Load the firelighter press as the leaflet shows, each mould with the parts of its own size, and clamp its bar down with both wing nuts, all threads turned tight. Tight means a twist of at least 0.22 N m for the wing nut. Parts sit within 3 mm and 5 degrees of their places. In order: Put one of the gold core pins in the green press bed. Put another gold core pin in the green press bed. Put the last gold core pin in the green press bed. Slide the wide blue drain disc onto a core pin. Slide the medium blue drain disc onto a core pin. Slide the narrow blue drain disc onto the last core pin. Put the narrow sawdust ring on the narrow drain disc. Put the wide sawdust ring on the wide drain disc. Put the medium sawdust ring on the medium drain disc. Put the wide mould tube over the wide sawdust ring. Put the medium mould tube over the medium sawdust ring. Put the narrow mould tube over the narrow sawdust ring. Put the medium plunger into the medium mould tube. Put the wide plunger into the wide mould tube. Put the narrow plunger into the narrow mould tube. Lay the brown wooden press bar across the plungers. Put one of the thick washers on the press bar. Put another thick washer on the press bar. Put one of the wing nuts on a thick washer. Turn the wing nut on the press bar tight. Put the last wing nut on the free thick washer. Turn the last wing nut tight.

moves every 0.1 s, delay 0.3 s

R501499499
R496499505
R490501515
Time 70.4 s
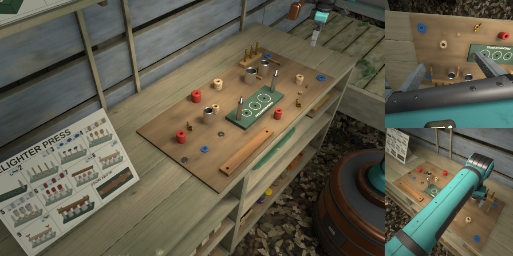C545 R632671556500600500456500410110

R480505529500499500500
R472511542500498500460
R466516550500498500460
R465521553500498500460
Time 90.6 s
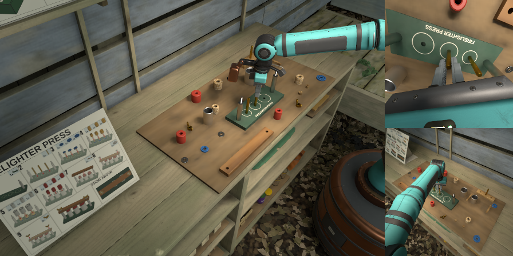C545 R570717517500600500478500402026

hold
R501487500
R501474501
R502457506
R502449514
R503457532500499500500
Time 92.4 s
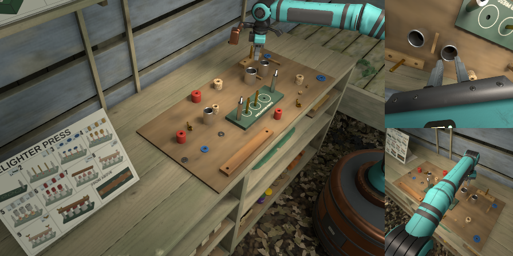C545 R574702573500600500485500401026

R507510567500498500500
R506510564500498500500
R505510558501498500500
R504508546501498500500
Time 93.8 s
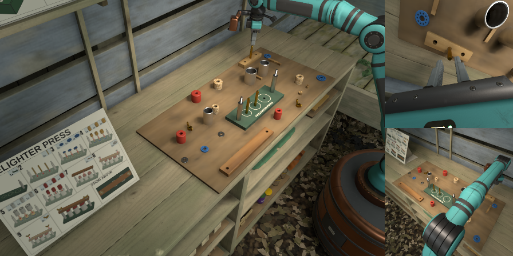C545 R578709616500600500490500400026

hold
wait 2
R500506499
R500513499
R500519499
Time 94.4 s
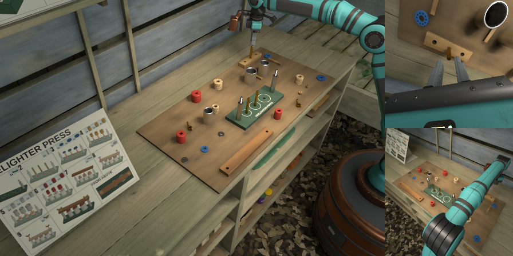C545 R578709615500600500490500400026

R500519499
R500516498
R500514498
R501509498
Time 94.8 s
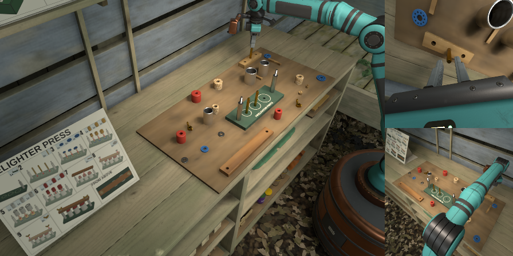C545 R578714615500600500490500400026

hold
hold
R500498499500500500474
hold
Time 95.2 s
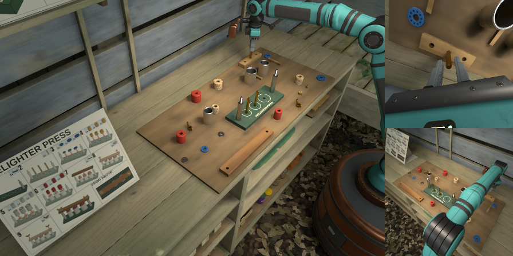C545 R578718615500600500490500400026

hold
hold
hold
hold
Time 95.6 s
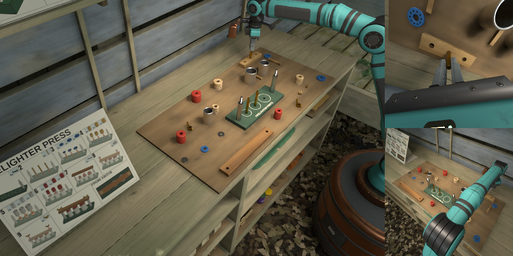C545 R578718615500600500490500400011

R501488499
R501475499
R501457498
R501445495
R501444482
R502450467
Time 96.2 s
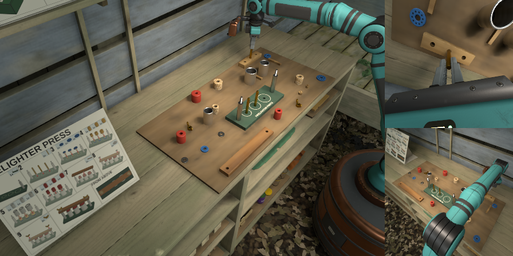C545 R578712615500600500490500400011

R503463450
R504475440
R505488435
R505495433
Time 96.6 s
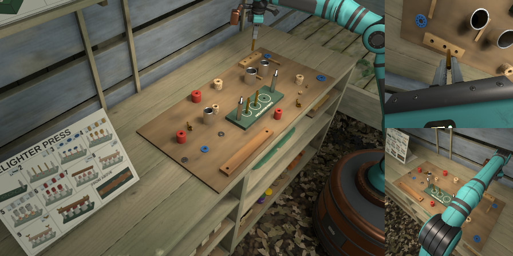C545 R578696607500600500490500400011

R505501433
R504505433
R504508433
R504510434
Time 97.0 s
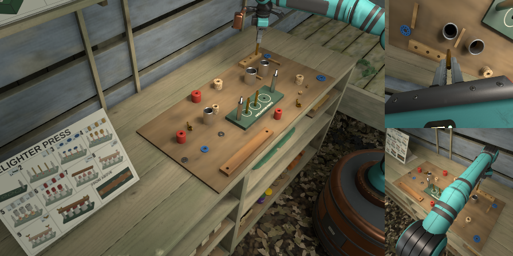C545 R580693582500600500490500400011

R505513435
R505516435
R505519436
R505521438
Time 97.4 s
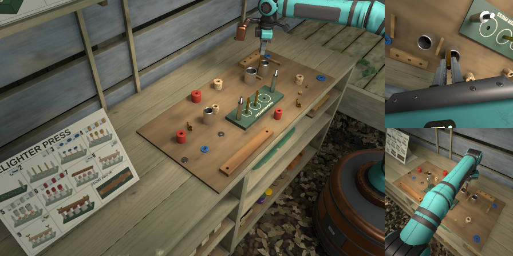C545 R581698560500600501490501400011

R504522443
R504521450
R503518461
R503513473
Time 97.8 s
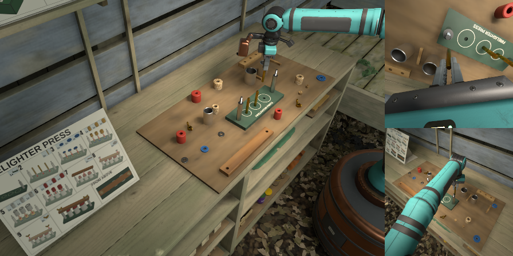C545 R582705539500600501490501400011

R502508485
hold
hold
hold
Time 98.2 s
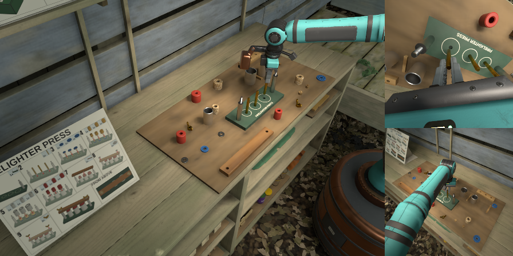C545 R583710531500600500490500400011

hold
hold
hold
R501498501
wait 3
R502505499
R502510499
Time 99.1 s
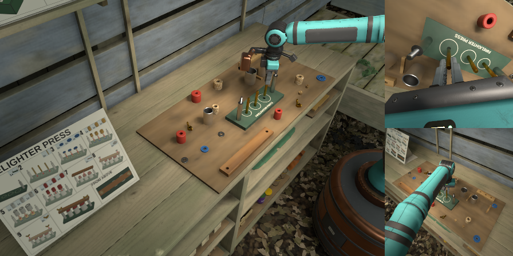C545 R582710531500600500490500400011

R502512499
R501510500
R501510500
R501511500
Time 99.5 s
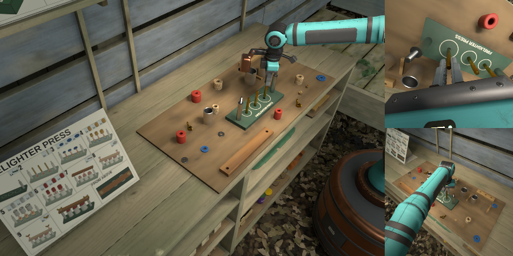C545 R583713531500600500490500400011

R501508500
hold
hold
R501500500500500500515
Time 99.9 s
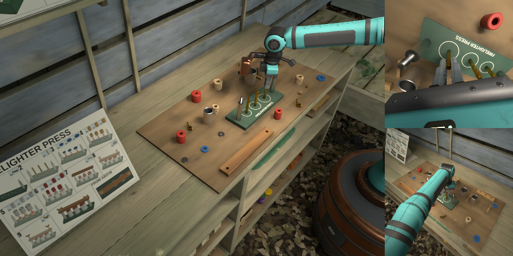C545 R583717531500600500490500400011

hold
hold
hold
hold
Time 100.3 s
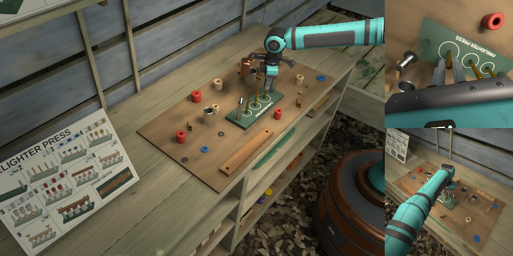C545 R583717531500600500490500400026

hold
R501488499
R501475499
R501456500
R503446501
R514449507
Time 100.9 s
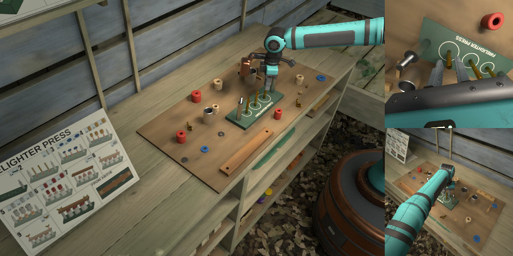C545 R583714531500600500490500400026

R528460514
R543479523
R552496528500500500533
R557509531
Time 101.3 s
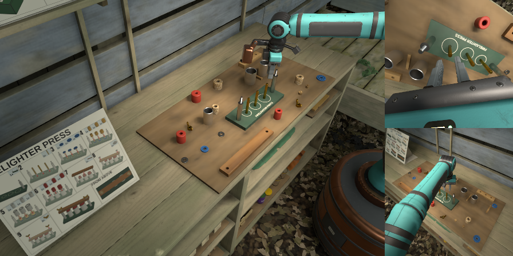C545 R586698533500600500490500400026

R558515532
R558517532
R557519531
R557520530
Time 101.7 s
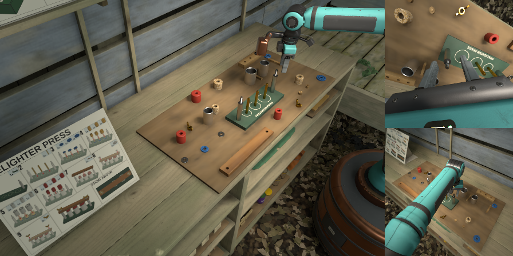C545 R604699542500600499490499400059

R557521530
R557523530
R556524530
R555525530
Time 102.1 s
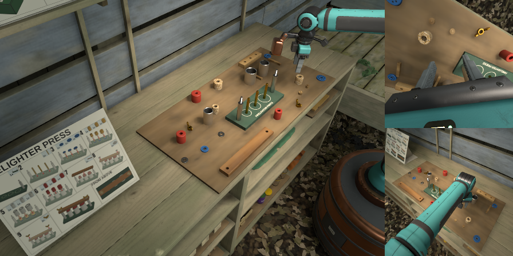C545 R623706553499600499490499400059

R555527530
R554528530
R553530529
R549531526
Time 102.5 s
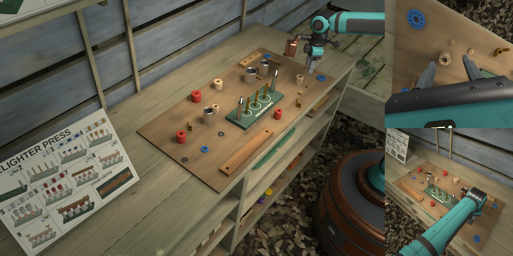C545 R642715563499600499490499400059

R542530523
R531526516
R519521510
R509513504
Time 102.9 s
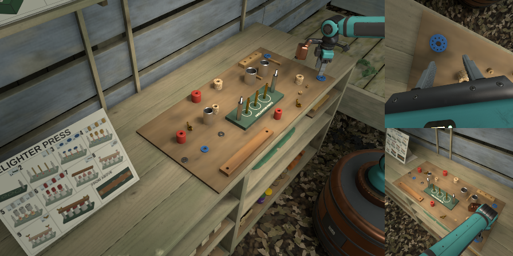C545 R658725572499600499490499401059

R504506501
hold
hold
hold
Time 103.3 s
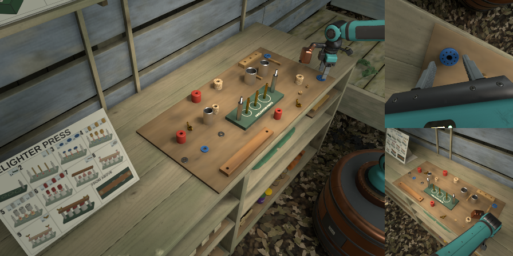C545 R663731575500600500490499400059

hold
hold
R500499499
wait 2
R500505498
R500511498
R500515498
R500514499
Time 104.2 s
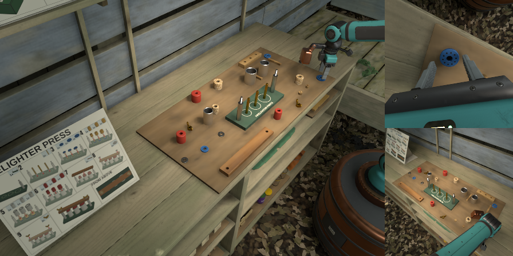C545 R663731575500600500490500400059

hold
R500504499
hold
R501499499501500500477
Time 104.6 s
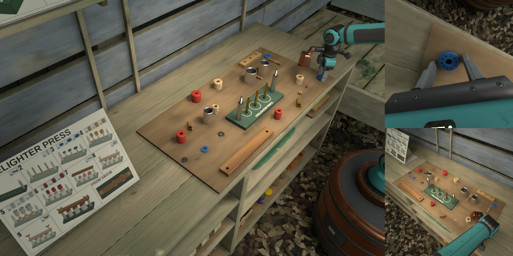C545 R663736575500600500490500400059

R501499499
hold
hold
hold
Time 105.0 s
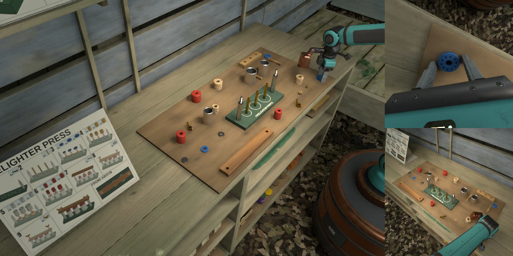C545 R663737575500600500490500400045

hold
R499487499
R497475497500499500500
R488459492
R477452486500498500500
R465450480500498500500
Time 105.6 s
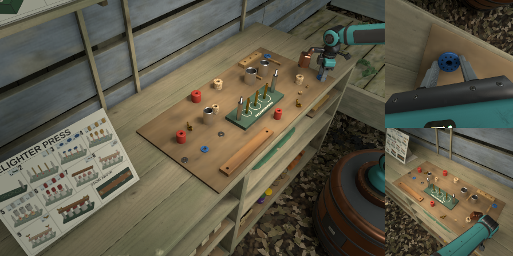C545 R662732574500600501491501400044

R457454476499498500500
R451460473499498500500
R448464471499498500500
R446469470500497501500
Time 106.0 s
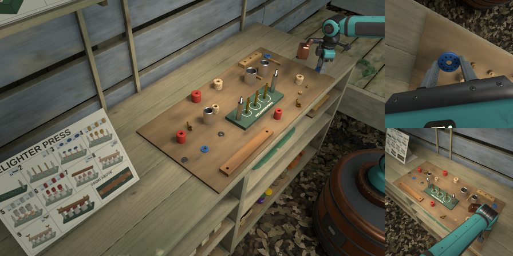C545 R651716568500600501493501400044

R445471469500497501500
R443474468500497501500
R442476468
R441480467499497500500
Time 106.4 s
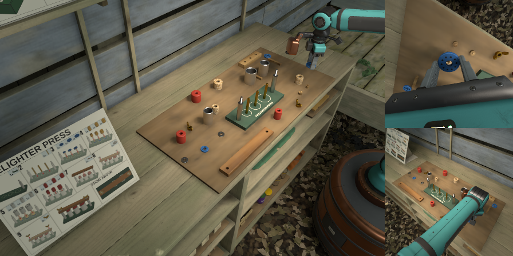C545 R632706558501600501496501400044

R441482467
R441484467499497501500
R441486467
R440490467500497501500
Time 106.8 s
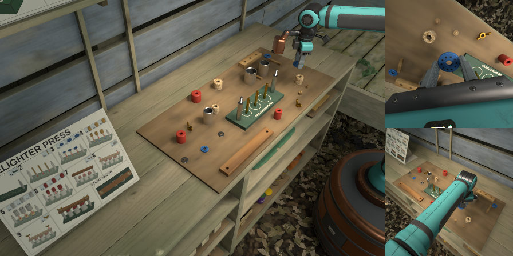C545 R615700549501600501499501400044

R440494467
R443501469500498500500
R450506472499498501500
R464512480
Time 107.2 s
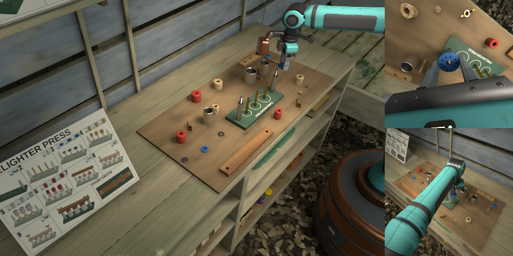C545 R595696538500600501502501400044

R478514487
R490511494
R497505498500500500500
hold
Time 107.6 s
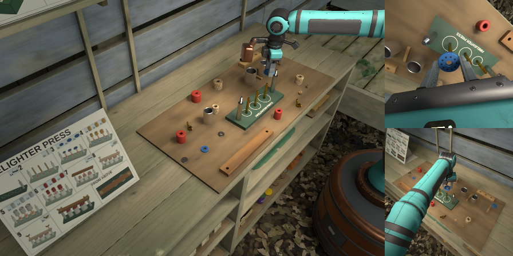C545 R581699531500600500503500400044

hold
hold
hold
R501500500
R501500501
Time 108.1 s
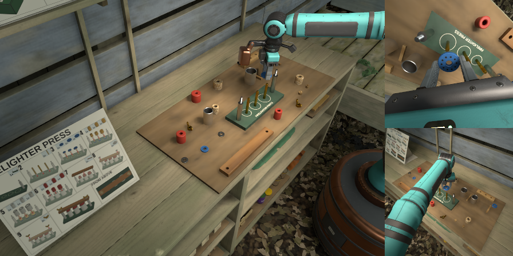C545 R580701530500600500503500400044

hold
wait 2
R506507500
R509515500
R510523500
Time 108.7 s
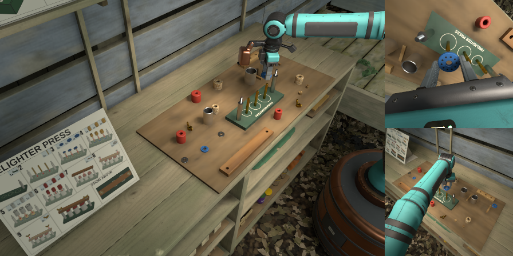C545 R580701531500600500503500400044

R508524500
R505521500
R503516500
R502516500
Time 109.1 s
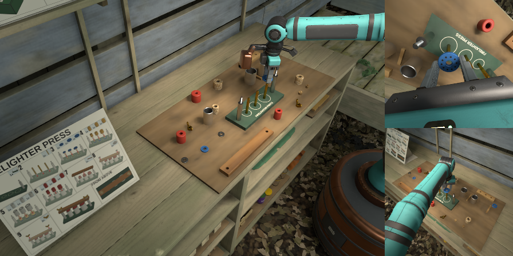C545 R582708531500600500503500400044

R501518500
R501527500
R500535500
R501539500
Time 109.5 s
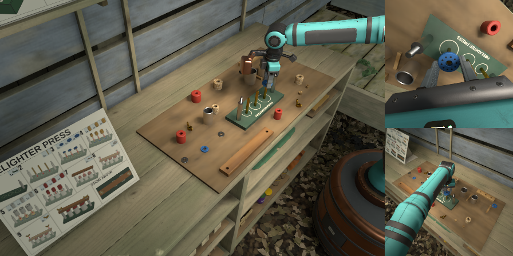C545 R583714531500600500503500400044

R501538500
R501530500
R501522499
R501512499
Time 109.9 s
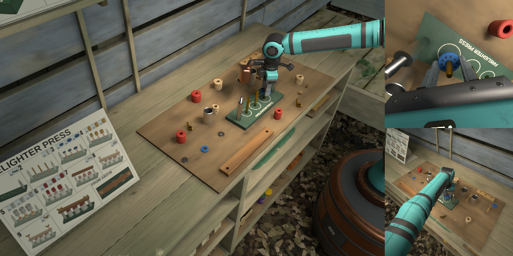C545 R583726531500600500503500400044

hold
hold
hold
R501500500500500500514
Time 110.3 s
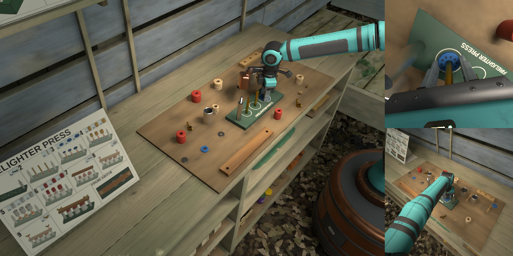C545 R583732531500600500503500400044

hold
hold
hold
hold
hold
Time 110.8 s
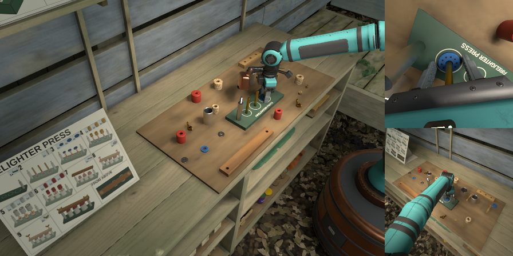C545 R583732531500600500503500400058

R500488500
R500474500
R501454500
R502442502
R504441513500504500500
R507450528500508500500
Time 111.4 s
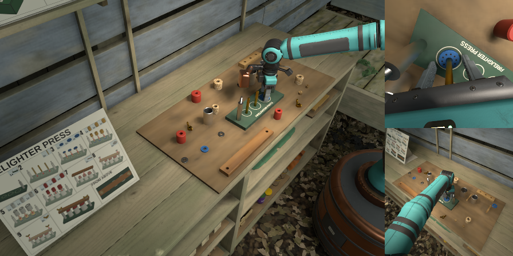C545 R583726531500600500503500400058

R510468546500512500500
R513483559500514500500
R515495566500516500500
R516502568500517500493
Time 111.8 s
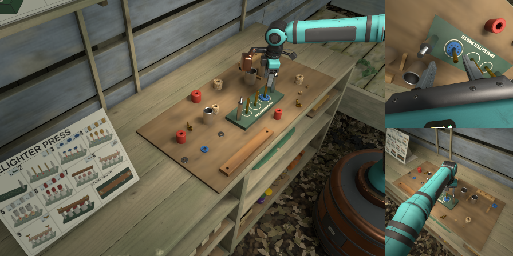C545 R584708538500600500496500400058

R516506568501518500500
R516509568501519500500
R516511567501519500500
R516512567501520500500
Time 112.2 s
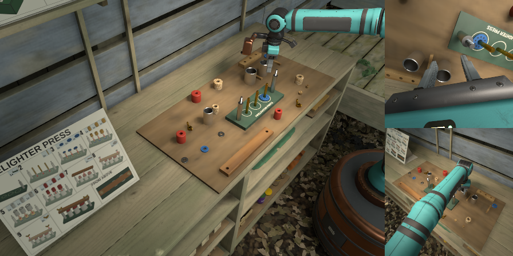C545 R589708561500600500477499403051

R516514567501520500500
R515516567501520500500
R515517566501519500500
R515519565501518499500
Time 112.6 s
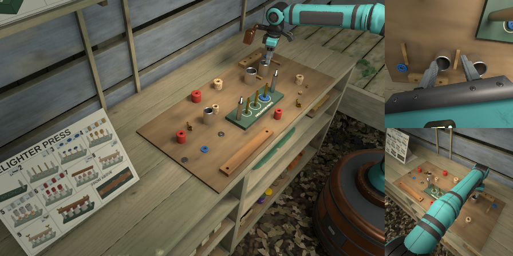C545 R595713587500600500453500412051

R515520565501518499500
R514523563501517500500
R513525559501515500500
R512525551501513500500
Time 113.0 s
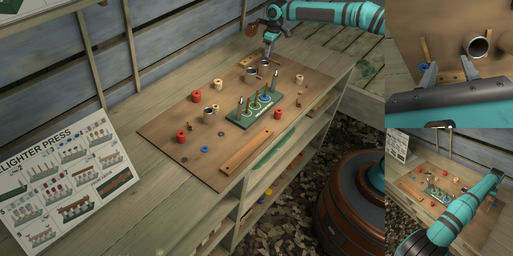C545 R599719606500600500437500423051

R509524537500510500500
R506520524501507500500
R503512511
hold
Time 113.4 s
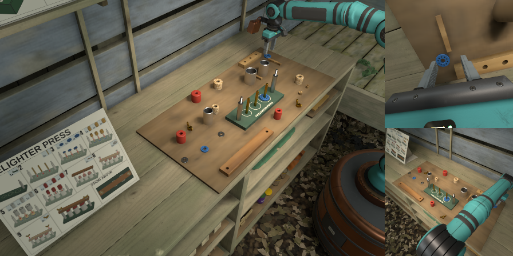C545 R604728625500600499424500435051

hold
R500498499500500500500
hold
hold
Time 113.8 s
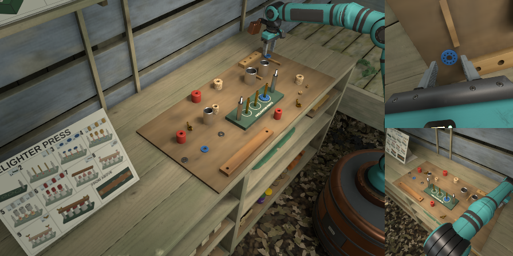C545 R604731627500600500423500436051

R500505498
R500512498
R500515498
R500513499
R501508499
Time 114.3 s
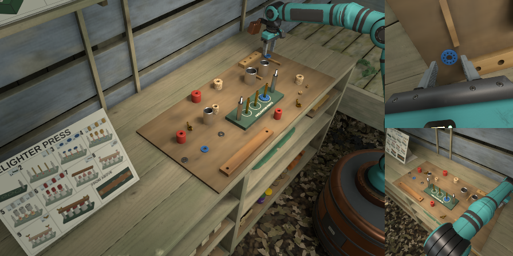C545 R604732627500600500423500436051

hold
hold
R500499499500500500477
R500498499
